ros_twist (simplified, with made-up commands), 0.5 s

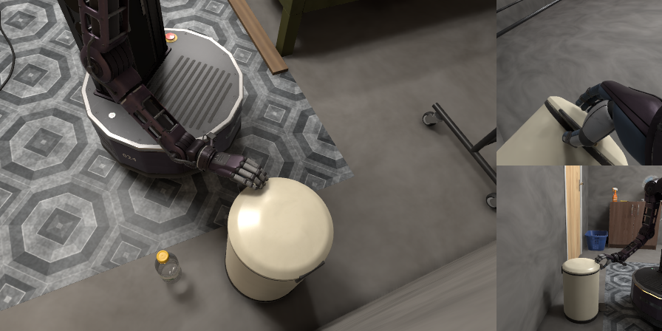R 412 -274 363, 83 -9 -55, 56 0 83, 48, tips 13 9 104, 18 70 105, 3 70 105, -10 71 102, -23 72 92. Camera 481 -662 1137, -11 47 -87, 93 37 8

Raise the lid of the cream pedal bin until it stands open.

twist: {linear: {x: 0.025, y: -0.018, z: 0.145}, angular: {x: 0.08, y: 0.12, z: -0.07}}
gripper: {position: 0.048}
thumb: {thumb_x: 0.000, thumb_y: 0.000, thumb_z: 0.000}
index: {index_x: 0.000, index_y: 0.000, index_z: 0.000}
middle: {middle_x: 0.000, middle_y: 0.000, middle_z: 0.000}
ring: {ring_x: 0.000, ring_y: 0.000, ring_z: 0.000}
little: {little_x: 0.000, little_y: 0.000, little_z: 0.000}
